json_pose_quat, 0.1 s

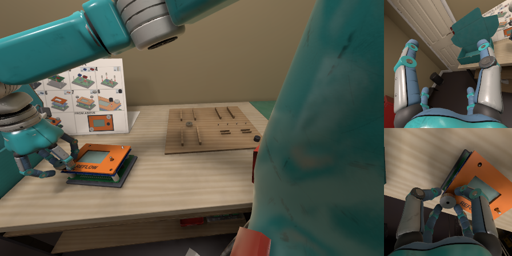R 522 -52 75, 1 -1 -100, -95 -30 -1, 38, tips 0 -26 123, 26 0 123, 0 26 123, -25 0 123. L 344 406 368, 95 -31 -7, -29 -94 17, 126, tips 0 73 123, 73 0 123, 0 -73 123, -73 0 123. Base. Head -55 36. Camera 126 -72 343, 46 -66 -59, -82 -57 0
{"right": {"position": [0.522, -0.052, 0.075], "rotation": [0.001, 0.807, -0.590, 0.009], "gripper": 0.038, "thumb": [0.000, -0.026, 0.123], "index": [0.026, 0.000, 0.123], "middle": [0.000, 0.026, 0.123], "ring": [-0.025, 0.000, 0.123]}, "left": {"position": [0.344, 0.406, 0.368], "rotation": [0.164, 0.730, -0.050, 0.662], "gripper": 0.126, "thumb": [0.000, 0.073, 0.123], "index": [0.073, 0.000, 0.123], "middle": [0.000, -0.073, 0.123], "ring": [-0.073, 0.000, 0.123]}, "base": [0.000, 0.000, 0.000], "head": [-0.959, 0.631]}

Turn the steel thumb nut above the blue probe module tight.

{"right": {"position": [0.522, -0.053, 0.075], "rotation": [0.001, 0.807, -0.591, 0.009], "gripper": 0.030, "thumb": [0.000, -0.022, 0.124], "index": [0.020, 0.000, 0.123], "middle": [0.000, 0.021, 0.123], "ring": [-0.021, 0.000, 0.124]}}
